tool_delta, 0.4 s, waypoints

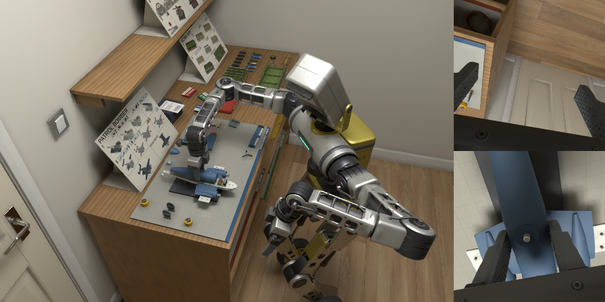R -149 1121 1102, 0 100 0, 30 0 95, 43. L 96 957 671, -33 94 7, -22 0 -97, 110. Base. Camera 1228, -2 67 74, 100 3 0

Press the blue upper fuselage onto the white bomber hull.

R500501504500500500490 L500500500 B500500500
